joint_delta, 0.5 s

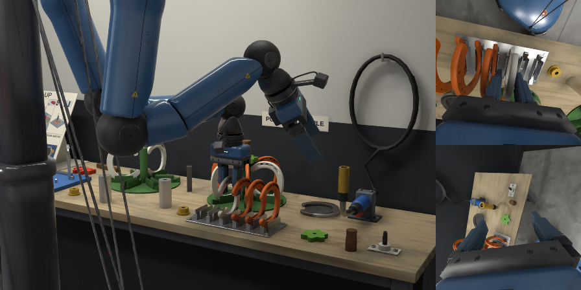R joints 14 -17 137 0 -85 -143, 419 -301 271, 55 -14 -83, -68 -66 -34, 94. L joints -29 11 81 0 -92 49, 448 8 90, -1 0 -100, -34 94 1, 28. Torso joints 845. Base. Camera -567 -1189 544, 62 76 -21, 77 -63 -1

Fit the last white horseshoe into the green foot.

L501499502500500499472 B500500500
